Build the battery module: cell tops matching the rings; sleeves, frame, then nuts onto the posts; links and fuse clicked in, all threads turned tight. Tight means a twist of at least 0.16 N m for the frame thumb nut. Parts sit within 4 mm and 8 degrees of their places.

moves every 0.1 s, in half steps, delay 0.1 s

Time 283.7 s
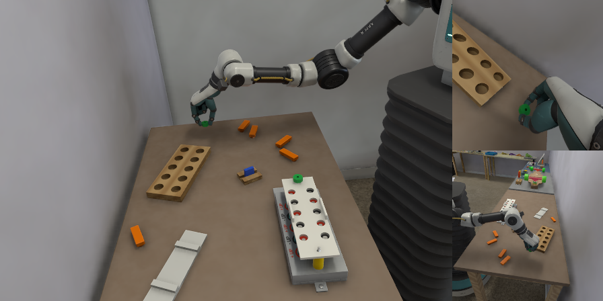C533 R467644521499600501400499506009t515530624i515563626m507545563r490541557l478542552e570608523

R548438434499480498500
R535454453499484498500
R522472472
R510486486
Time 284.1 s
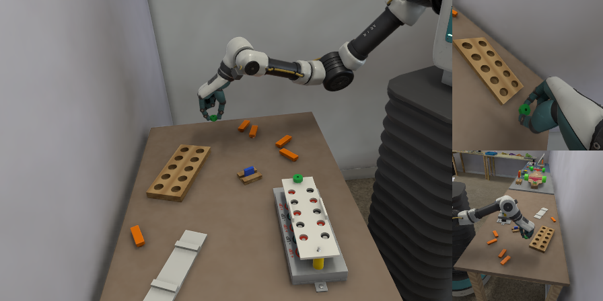C533 R475633509500600501400500494009t515530624i515563626m507545563r490542556l478541551e574611524

hold
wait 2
R502494499
B499500505
B497501515
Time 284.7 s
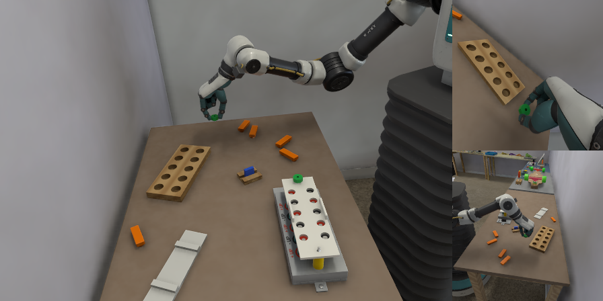C533 R475633508500600500400500494009t515530624i515563626m507545563r490542556l478541551e574611524

B495501527
B493502537
B490502547
B488503555
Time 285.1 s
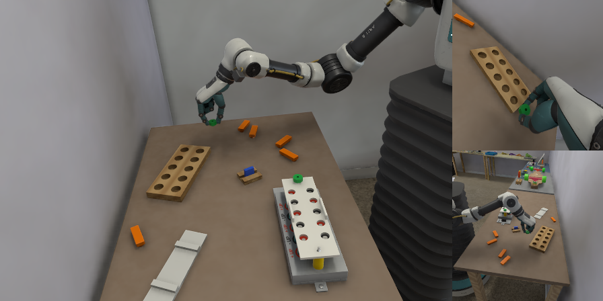C533 R474632497500600500401500487009t515530624i515563626m507545563r490542556l478541551e571611519

B487503564
B486503570
B485503575
B484503578
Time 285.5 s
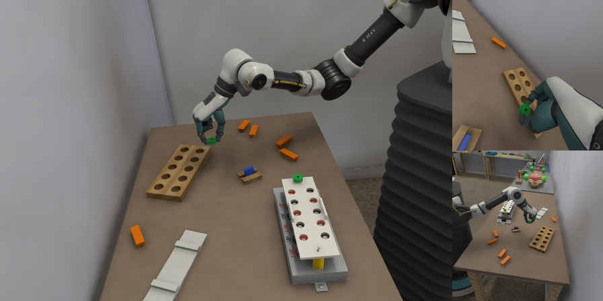C533 R475632468500600500405500469009t515530624i515563626m507545563r490542556l478541551e567611507

B484503581
B483503583
B484503582
Rt503517495r499501500 B484503579
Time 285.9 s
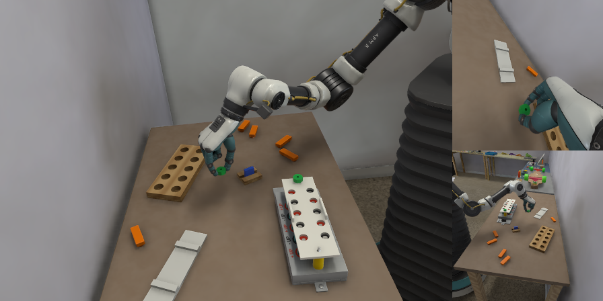C533 R484632430500600500415500448009t515530624i515563626m507545563r490542556l478541551e563611490

R502496499498498501500 B485503576
B486503570
B487503564
R503498501 B489503555
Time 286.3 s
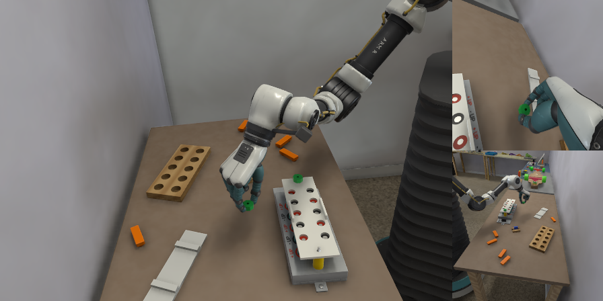C533 R500632398500600500429500430009t516530625i515562626m507545563r490543556l478542551e564611474

B491502546
B493501537
B494501527
B497501516
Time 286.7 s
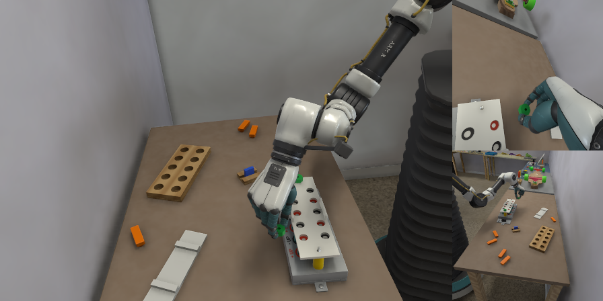C533 R514632380500600500440500420009t516530625i515562626m507545563r489543556l478542551e567611464

hold
hold
hold
hold
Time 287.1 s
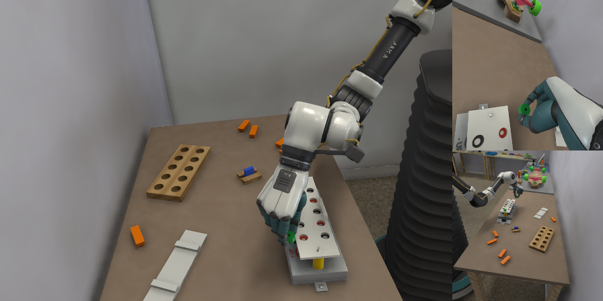C533 R517633376500600500442500419009t516530625i515562626m507545563r489543556l478542551e567611462

hold
R519494500500496500500
R537494499500492500500
R566496496500486500500
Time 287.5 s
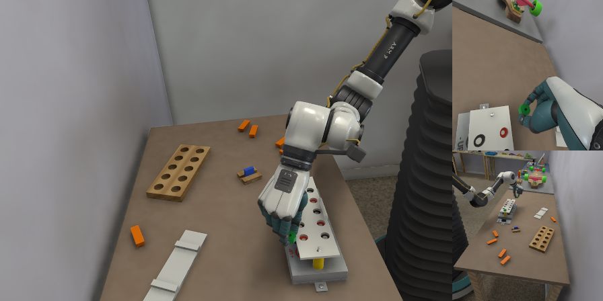C533 R518632376500600500443500418009t516530625i515562626m507545563r489543556l478542551e567611462

R580498495500482500500
R568508497500484500500
R539516498
R515514500500496500500
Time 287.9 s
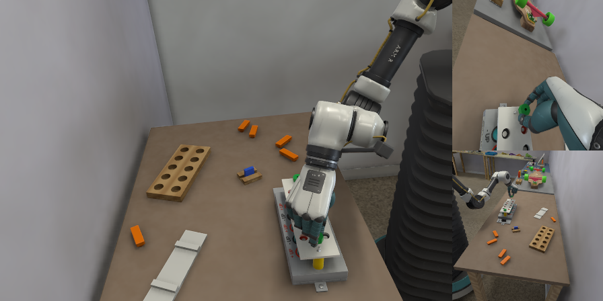C533 R531634375500600500452500412009t516530625i515562626m507545563r489543556l478542551e574616463

R504506501
hold
hold
hold
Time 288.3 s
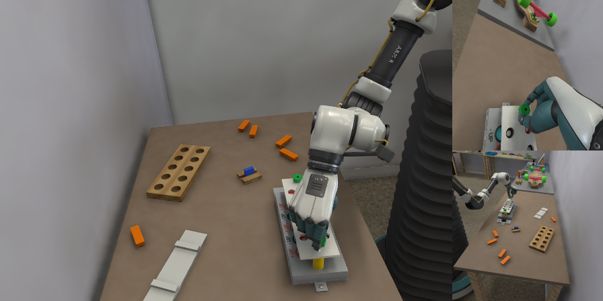C533 R532635375500600500453500412009t516530625i515562626m507545563r489543556l478542551e575617463

R503498501501500502500
R502502499501500504500t501517495
R502506499
R502506499
R503508501
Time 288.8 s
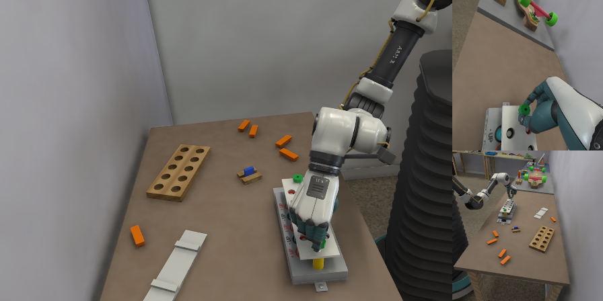C533 R532637375499600500453500412009t516530624i515562626m507545563r489543556l478542551e576617463

R503508501
hold
hold
R503496501
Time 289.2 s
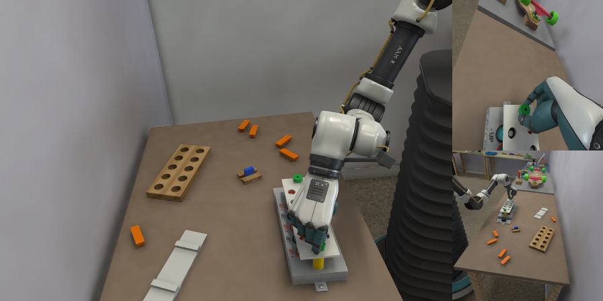C533 R532638375499600501453500412009t515530624i515562626m507545563r489543556l478542551e577618463

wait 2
R503500501t501518494i503483494
R503502501500508500500
R503502501498544501500
R502498499498586501500
R502498499499612503500
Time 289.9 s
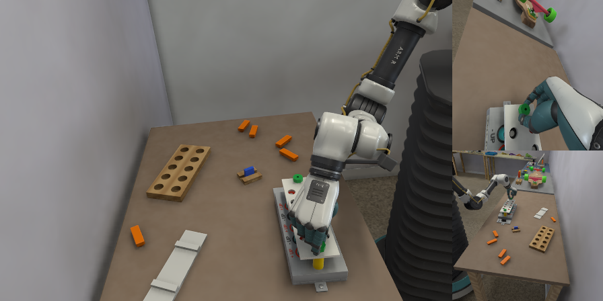C533 R532639375499600500444500417009t515530624i516562626m507545563r489543556l478542551e579619462

R502498499501620502500
R502498499501624502500
R503496501499624503500
R503496501499622503500
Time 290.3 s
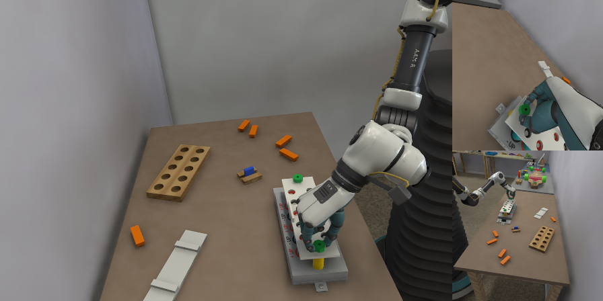C533 R532639375499600500402499481009t514530624i516562626m507545563r489543556l478542551e593619446

R503496501498618501500t503515496i502486495
R503494501500582500500t501506499i500494499
R503492501500538500500t500499500i500501500
Rt500497500i500502500
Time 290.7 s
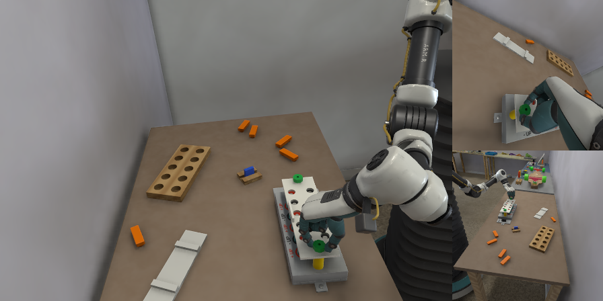C533 R532639375498600500415499552009t513530624i515563626m507545563r489543556l478542551e594609430

Rt500495500i500504500
Rt501493500i500506499m500498503r500500503l500499501
Rt502496500m500499506r500500504l501498505
Ri500503500m499501507r500499503l501499504
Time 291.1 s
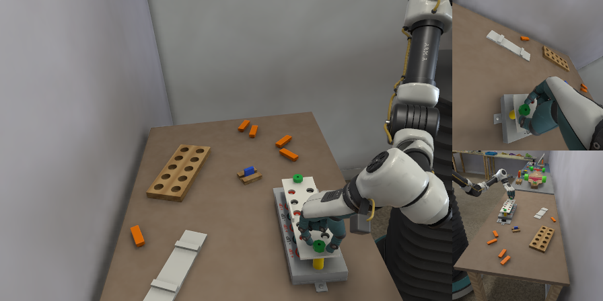C533 R532639375498600500416499555016t513525624i515568626m507544563r489543557l478541551e594608429

R504498492m499501507r500498506l501499503
R510500472499500498500i500499500m500500506l501498503
R514500470m500499504r500500503
R514500498499500498500m500500502r500500502l501499502
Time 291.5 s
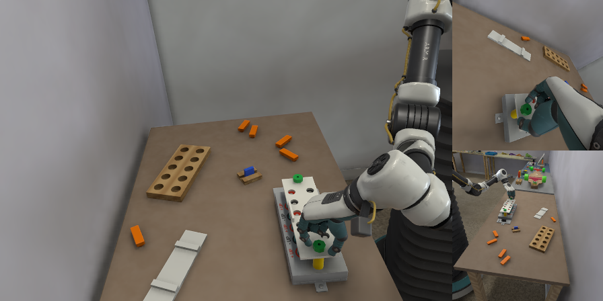C533 R532639373499600500416499555019t515523624i515571626m506544572r490541563l479539556e594607427

R517498528r500500502l500500501
R531498538t500501500
R525498538i499494499r500499501l500501501
R490498541
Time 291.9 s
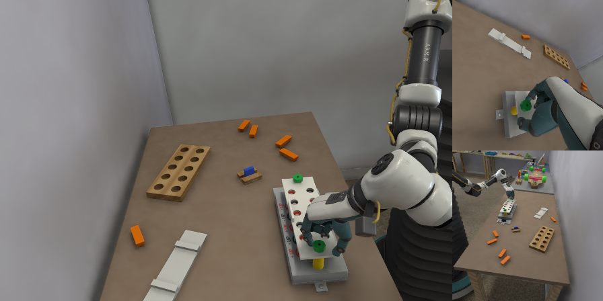C533 R535639375499600500416500555021t515523624i515574626m506544574r490541565l479538558e596609429

R459496530l500501501
R463498497i500500501
R477498467i500501500
R473496462i500501500
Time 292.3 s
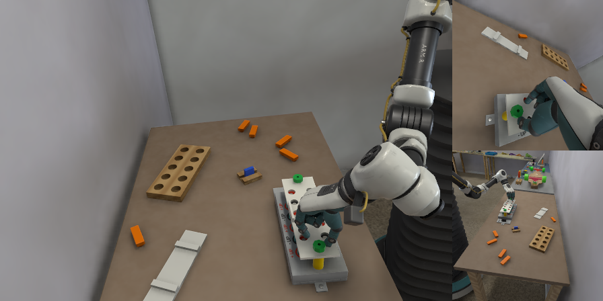C533 R531640379500600500416500555018t514524624i515569625m506544574r490540566l478539559e593610432

R481496466t505502500
R517496467t504504500
R548496478t502503500
R542496507t500501500
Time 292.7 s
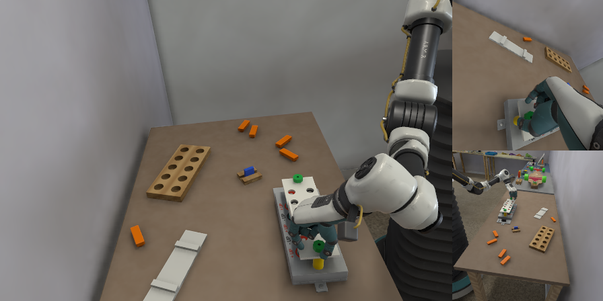C533 R528640372500600500416500555019t515523624i515570625m506544574r490540566l478539559e591605426

R529496531
R531498536
R524498534i500495500
R487498540i500494500
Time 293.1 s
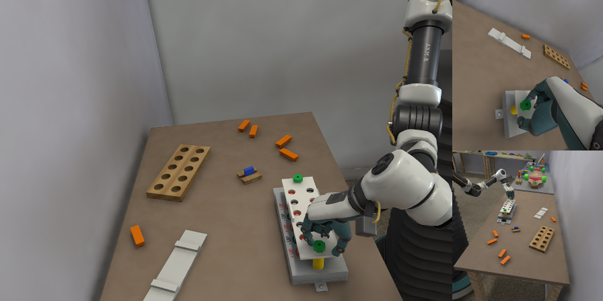C533 R535639375499600500416500555020t516524624i515574626m506544574r490540566l478539559e596609429

R459496530i500495500
R463496497i500499500
R478496469
R473496462i500501500
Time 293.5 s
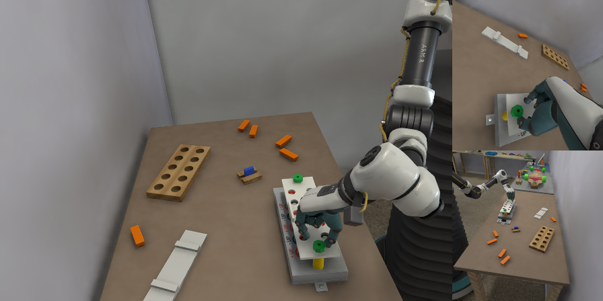C533 R531640379500600500416500555018t514523624i515569626m506544574r490540566l478539559e593610432

R481496466
R516496465t504505500
R547496477
R544496505t500501500
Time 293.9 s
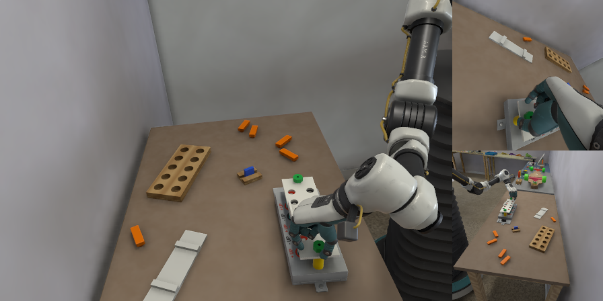C533 R528640372500600500416500555018t515523625i515570626m506544574r490540566l478539559e591605426

R529496531
R531498538
R522498537i499495499
R487498540i500494499
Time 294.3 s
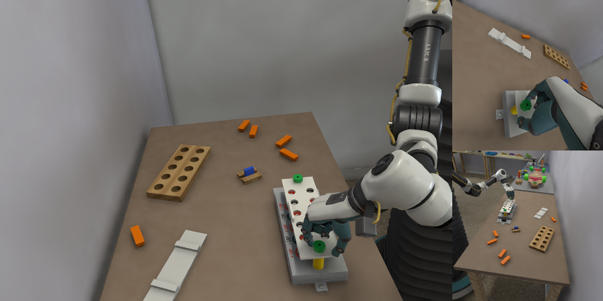C533 R535640375499600500416500555020t515524625i515574626m506544574r490540566l478539559e596609429

R461496529i500496499
R465496496i500499500
R478496469
R471496463t501500500i500501500
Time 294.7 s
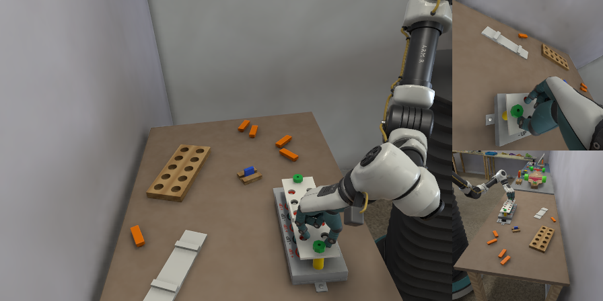C533 R531640379500600500416500555017t514524625i515569625m506544574r490540566l478539559e593611433

R481496466
R516496465t504505499
R547496477
R542494506t501501500
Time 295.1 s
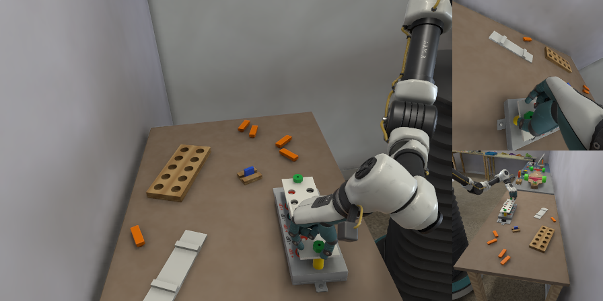C533 R528640372500600500416500555018t515523625i515570625m506544574r490540566l478539559e591605426

R529496531t499499500
R531498538
R524498536i499495499
R487496540i500494499
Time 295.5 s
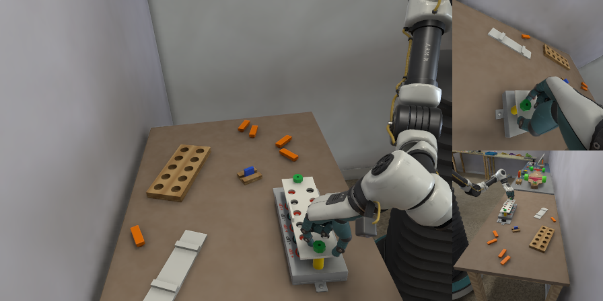C533 R535640375499600500416500555020t515524624i515575626m506544574r490540566l478539559e596609429

R459496528i500496500
R463496497i500499500
R478498469
R473496462i500501500
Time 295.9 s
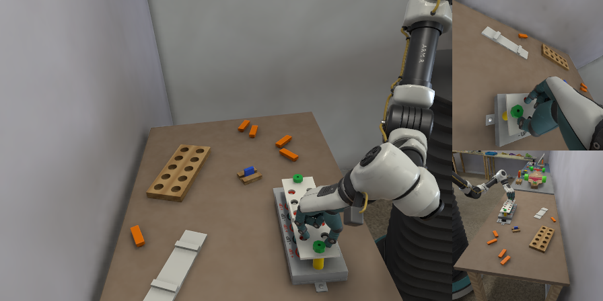C533 R531640379500600500416500555018t514523624i515569625m506544574r490540566l478539559e593611432

R481496466t504503500
R516496465t504505500
R547496477
R544494505t500501500
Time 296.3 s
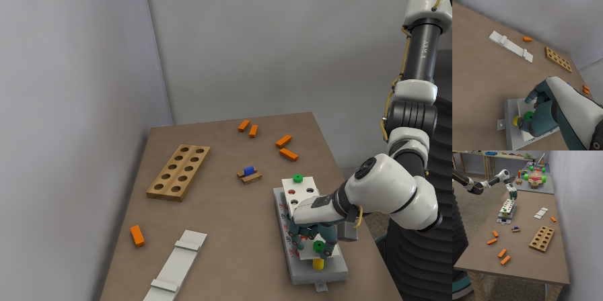C533 R528640372500600500416500555019t515523624i515570625m506544574r490540566l478539559e591605426

R529494531
R531498538i499498500
R522498537i499495499
R487498540i500493499
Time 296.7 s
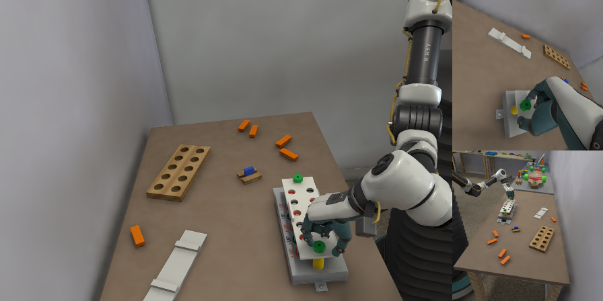C533 R535640375499600500416500555020t515524624i515575626m506544574r490540566l478539559e596609429

R459496530
R465496496i500499500
R478496469i500501500
R473496462
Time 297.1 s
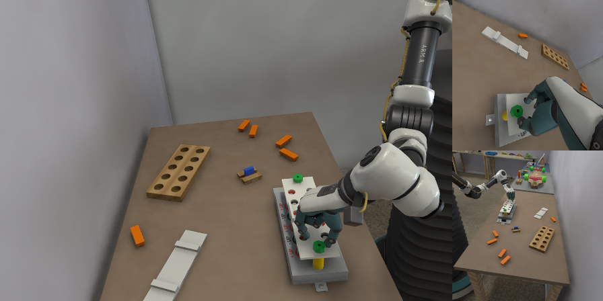C533 R531640379500600500416500555017t514524624i515569625m506544574r490540566l478539559e593611432

R480496471
R515496481t504505499
R546496494
R545494511t501501500
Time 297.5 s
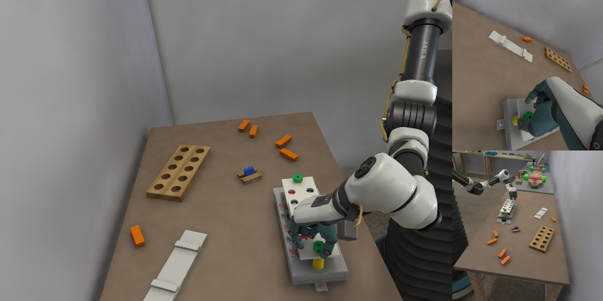C533 R528640373500600500416500555018t515523624i515570625m506544574r490540566l478539559e591606427

R531494519t499499500
R528498521
R516498512i500496500
R490498501
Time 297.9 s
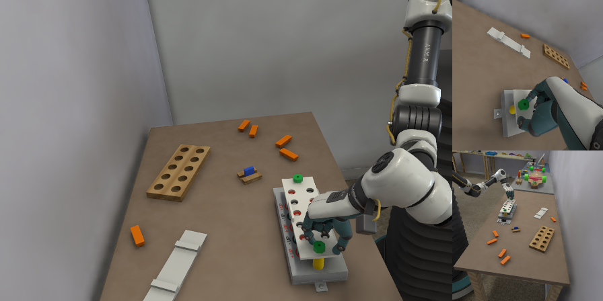C533 R535640375500600500416500555019t515524624i515573625m506544574r490540566l478539559e596610430

R471496495i500495500
R475496495
hold
Ri500501500
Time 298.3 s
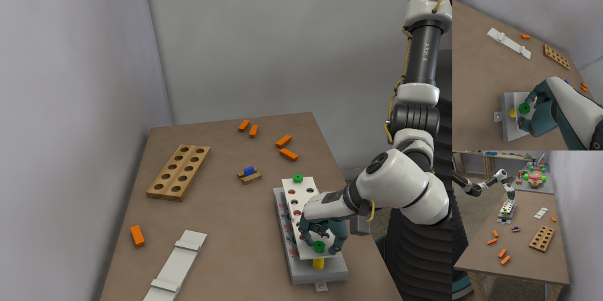C533 R532640375500600500416500555018t515524624i515569626m506544574r490540566l478539559e594608429

hold
R504496501
R507496481
R511496463
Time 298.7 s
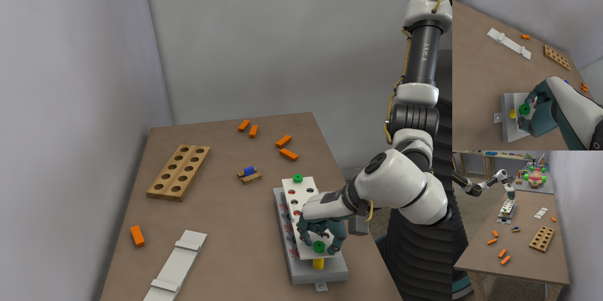C533 R532640375500600500416500555018t515524624i515569626m506544574r490540566l478539559e594608429

R513496481
R513496515
R522498537i500497499
R532496536i499495499
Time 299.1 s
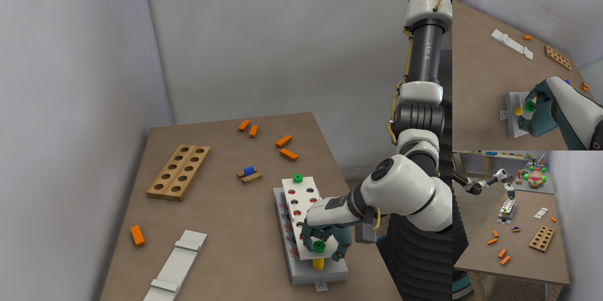C533 R533640372500600500416500555020t515524624i516573626m506544574r490540566l478539559e595607427

R510496526
R472496517i500494499
R456498501
R469498487i500499500
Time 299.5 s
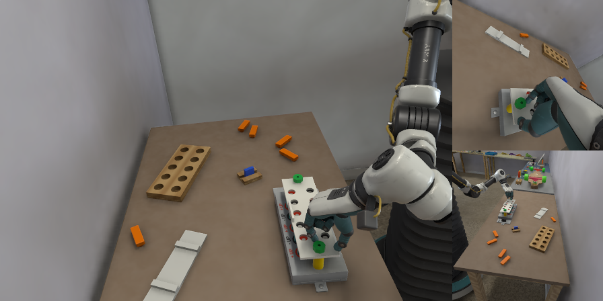C533 R534639377500600500416500555018t515523624i515569625m506544574r490540566l478539559e595610431

R477496480i500501500
R478494484t501502500
R504494486t502503500i500501500
R537496490
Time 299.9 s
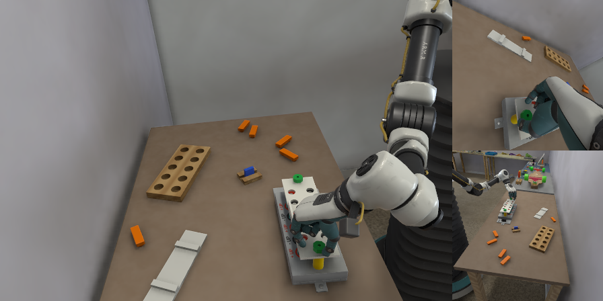C533 R528640374500600500416500555020t514521624i515569625m506544574r490540566l478539559e591606428

R547496502
R535496516
R526498521
R524498517
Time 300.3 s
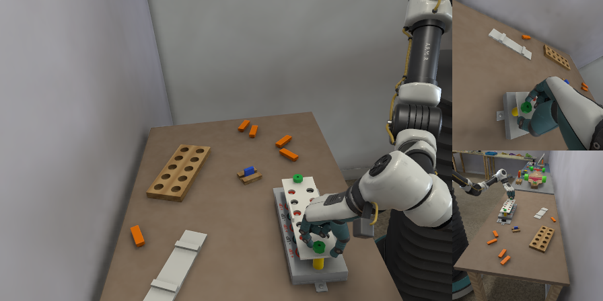C533 R533639374499600500416500555019t515524624i515572626m506544574r490540566l478539559e595608429

R501498516i500496500
R471496515
R461496504
R470496486i499500500
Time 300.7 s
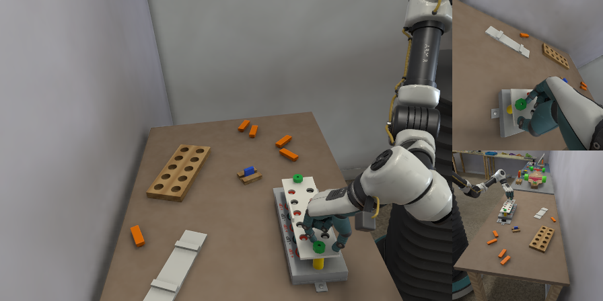C533 R534640377500600500416500555017t515524624i515570626m506544574r490540566l478539559e595610431

R479496479i500501500
R478494484t501502500
R499496496
R528496508t501503500
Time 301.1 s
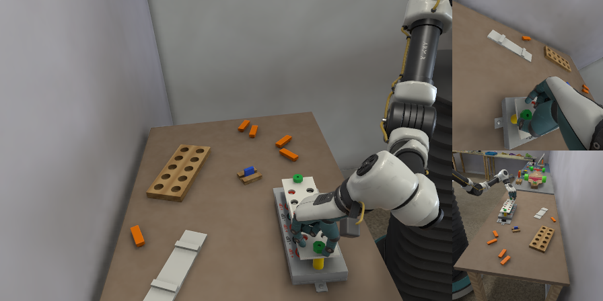C533 R528640374500600500416500555020t515522624i515570626m506544574r490540566l478539559e591606428

R535496512t501503500
hold
R507496502t499500500
hold
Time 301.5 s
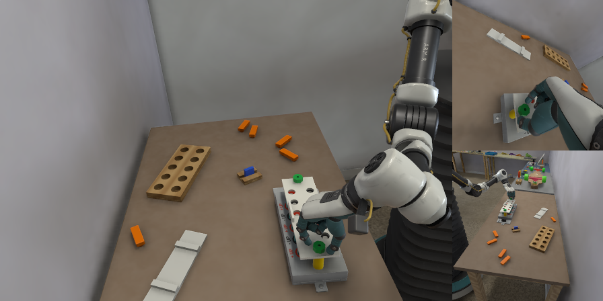C533 R532639375500600500416500555017t516525624i515570626m506544574r490540566l478539559e594608429

hold
Rt500499500
R503496501
R506496492
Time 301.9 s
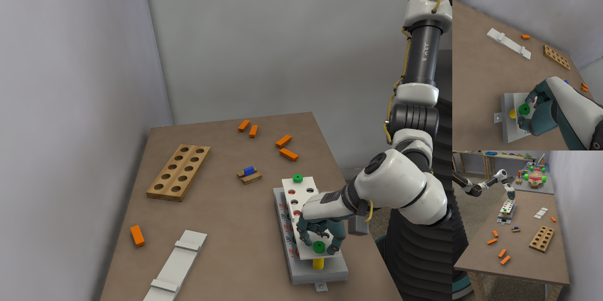C533 R532640375500600500416500555018t515524624i515570626m506544574r490540566l478539559e594608429

R509496482
R514496491
R518496509
R523498520i500497500
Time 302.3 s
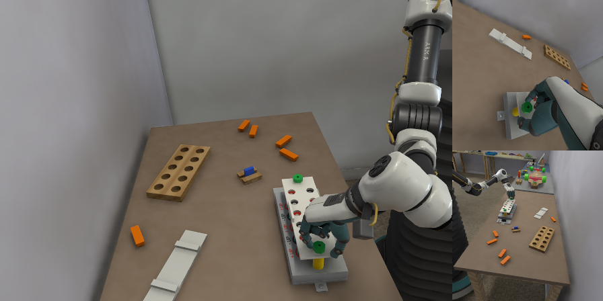C533 R533640373500600500416500555019t515524624i515573626m506544574r490540566l478539559e594607428

R525496519
R502496518i499495499
R471496515i500495499
R461498502
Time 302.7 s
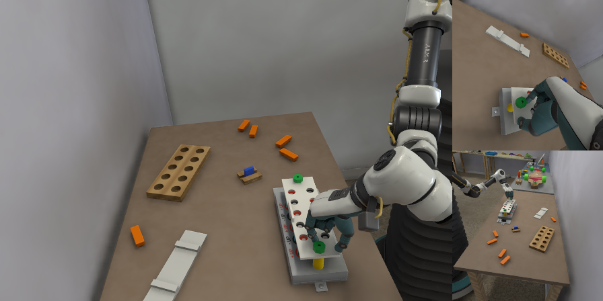C533 R535640377500600500416500555018t515524624i515570626m506544574r490540566l478539559e596610431

R470498486i501500500
R477496480i500501500
R479494486
R501494496t502503500
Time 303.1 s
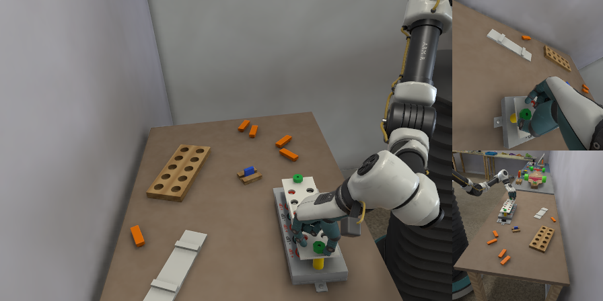C533 R529640375500600500416500555020t514521625i515569625m506544574r490540566l478539559e592607429

R528496508t502504499
R535496510
Rt500501500
hold
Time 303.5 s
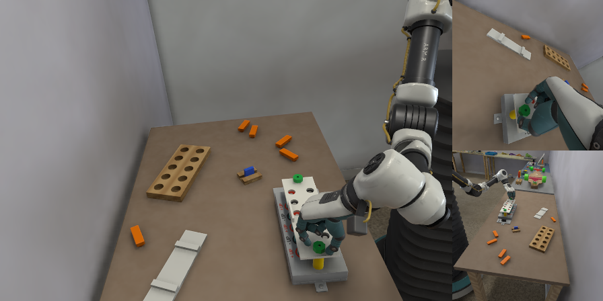C533 R532640375500600500416500555017t516525624i515570625m506544574r490540566l478539559e593608429

hold
hold
hold
R503496501500458500500
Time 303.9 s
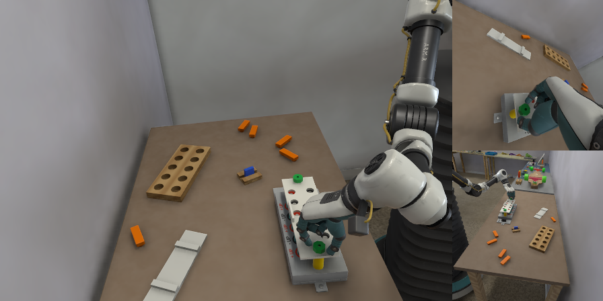C533 R532640375500600500416500555017t516524625i515570625m506544574r490540566l478539559e594608429

R503496501500418500500
R503498503500394500500
R503496503500390500500
R503496501500390500500
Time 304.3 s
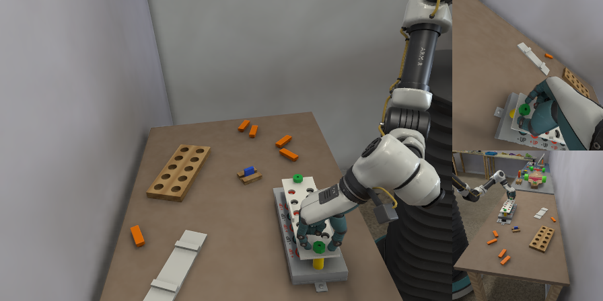C533 R532640375500600500400500505017t516524625i515570625m506544574r490540566l478539559e595615439

R503496501498390501500
R502496499498390501500
R503496501498390501500t500505500i500496500
R503496501500390500500
